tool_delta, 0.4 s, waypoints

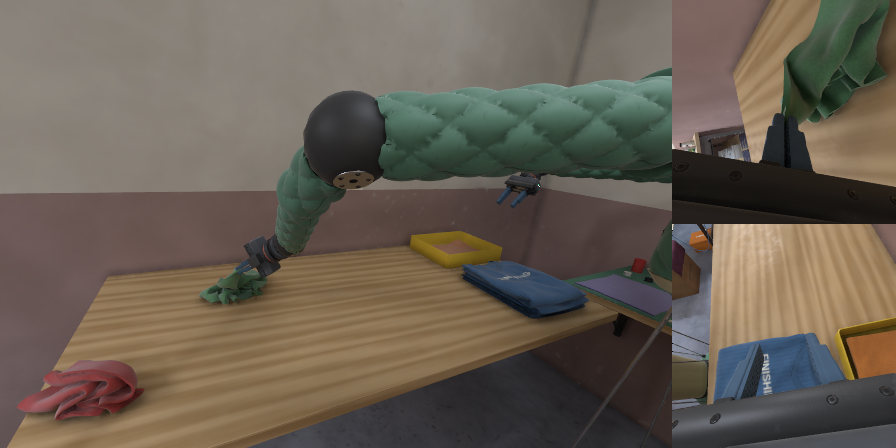R 670 202 1127, -65 71 -29, -40 0 91, 49. L -264 412 846, -75 59 29, 55 80 -23, 3. Base. Camera 531, 2 28 96, 100 -7 0

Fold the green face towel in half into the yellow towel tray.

R500500500 L499436452474502504499 B500500500
